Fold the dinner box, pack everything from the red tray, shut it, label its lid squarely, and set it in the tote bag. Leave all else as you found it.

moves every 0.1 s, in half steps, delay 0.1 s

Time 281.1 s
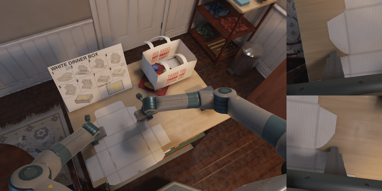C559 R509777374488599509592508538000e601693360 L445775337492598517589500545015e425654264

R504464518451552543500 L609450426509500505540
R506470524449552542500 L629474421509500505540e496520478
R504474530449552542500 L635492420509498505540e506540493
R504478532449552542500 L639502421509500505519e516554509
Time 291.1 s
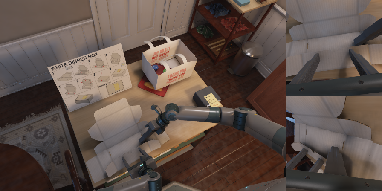C559 R505776339444576467565565539000e625713347 L493772321464571561586500551089e442699249

L506482485e498498501
L520468466
L528460450
L527470453
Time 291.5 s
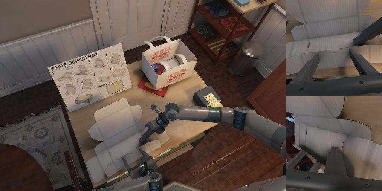C559 R505776339444576467565565539000e626713347 L496767316464571561586500551090e442700249

hold
L507494489
hold
hold
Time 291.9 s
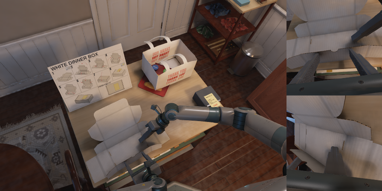C559 R505776339444576467565565539000e626713347 L497766313464571561586500551090e443701248

hold
hold
L501500498
L498500499
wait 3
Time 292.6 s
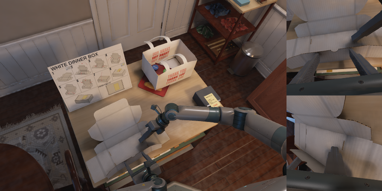C559 R505776339444576467565565539000e626713347 L497766313464571561586500551090e442701247

L502466492478516496500e468452518
L502432486458532493510e440406531
L490404497448552492500e415356533
L477404510452562495500e409332523
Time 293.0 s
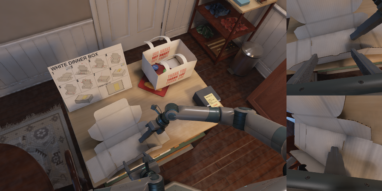C559 R505776339444576467565565539000e626713347 L496755313477583550594507533100e435689251

L461404529458570495500
L452404539462572496500
L446404546464574496500
L445404550466574497500
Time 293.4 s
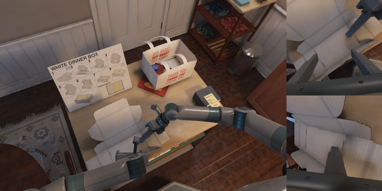C559 R505776339444576467565565539000e626713347 L487740319496593535599508489100e422659251

L447404552466574495500
L446404556466574495500
L445408560468574496500
L443414567472570497500
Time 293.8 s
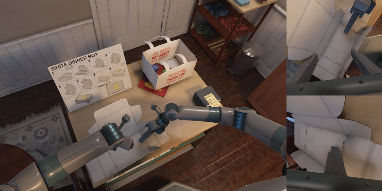C559 R505776339444576467565565539000e626713347 L478727327508598518588501452100e419637254

L434428584481562495500
L427442603488552493500
L421454616494546492500e531488570
L420464621498542493500e538498581
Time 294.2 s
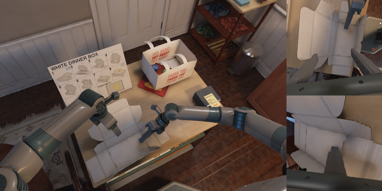C559 R505776339444576467565565539000e626713347 L464715346517598503565491424100e423631264

L422482620500536494500e546510589
L429508609501530496500e552526591
L459558561501520498500e539544564
L492602508e517558523
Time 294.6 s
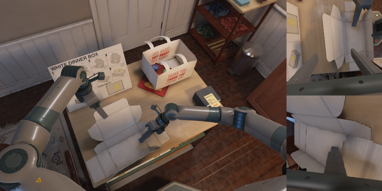C559 R505776339444576467565565539000e626713347 L454718362521598499551488415100e430633278

L522630458e495566486
L537630431501500502460e486562469
L548590415502500501460
L553546411502500501460
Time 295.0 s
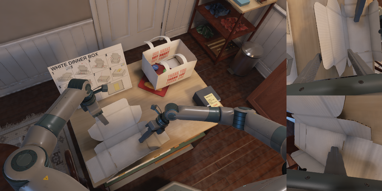C559 R505776339444576467565565539000e626713347 L460737351521598500550489414046e428643274

L554512407
L553502411500500500461
L538498436
hold
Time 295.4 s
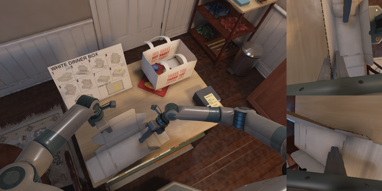C559 R505776339444576467565565539000e626713347 L467738338520598501550491414002e423643264

L507502488
hold
hold
hold
L502504499
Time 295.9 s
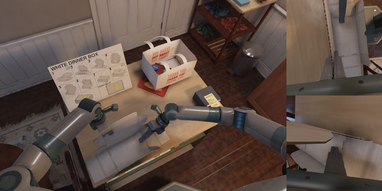C559 R505776339444576467565565539000e626713347 L468737338520598500550490414002e423643263

L502506499
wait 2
R546490506502500492500
R591474516505500489500
R635472520506500485500
R646474510507500489500
